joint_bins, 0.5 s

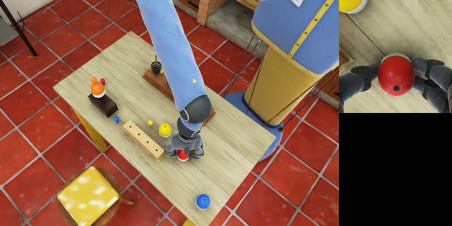R joints 101 9 -120 98 -61 7 32, 719 72 27, 0 0 -100, -83 56 0, 44, tips 0 -35 177, 15 32 179, -15 33 179. Torso joints 734. Base. Camera 981 293 992, -30 -36 -88, -80 60 2

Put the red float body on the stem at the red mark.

128 128 128 128 128 128 128 47 128 137 126 128 121 126 128 124 126 128 128 128 128
